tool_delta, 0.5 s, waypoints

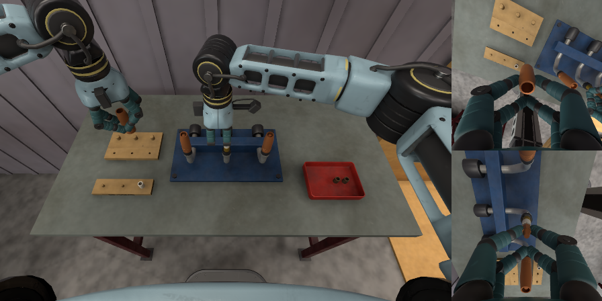R -16 450 331, 0 100 -1, 2 -1 -100, 5, tips 19 -11 130, 19 11 131, -19 6 128, -19 -4 128. L -225 369 314, 0 100 0, 92 0 38, 16, tips 18 16 130, 19 -16 130, -19 -5 126, -19 5 126. Base. Head 0 57. Camera 632, 0 84 55, 100 0 0

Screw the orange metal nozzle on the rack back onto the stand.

R514482500500500650495t500522488i500466477m500474481r500528480 L500501499500500500485t500471485i500543466m500528478r500471477 B500500500
